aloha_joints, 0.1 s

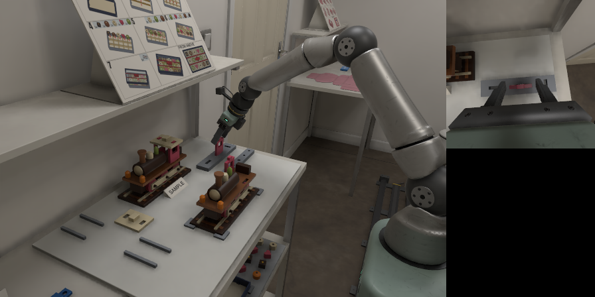R joints 26 38 8 87 9 29 -27, 690 -199 88, 47 0 -89, 0 -100 0, 64. Torso joints 454. Base. Camera 165 837 591, 40 -81 -43, -89 -46 4
[0.446, 0.669, 0.143, 1.513, 0.151, 0.513, -0.471, 0.58, 0.454, 0.000, 0.000, 0.000]

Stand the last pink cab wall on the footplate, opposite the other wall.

[0.446, 0.686, 0.145, 1.521, 0.152, 0.487, -0.475, 0.58, 0.454, 0.000, 0.000, 0.000]
